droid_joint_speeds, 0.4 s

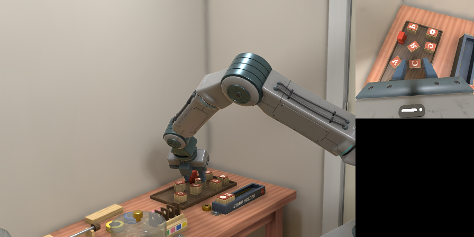R joints -43 54 -41 90 -7 36 -97, 674 48 60, 30 -52 -80, -86 -51 0, 41. Torso joints 478. Camera -575 1154 686, 74 -62 -25, -65 -76 -3

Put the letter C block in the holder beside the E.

[0.02, 0.09, 0.03, 0.00, 0.00, -0.07, 0.05, 0.63, 0.000]
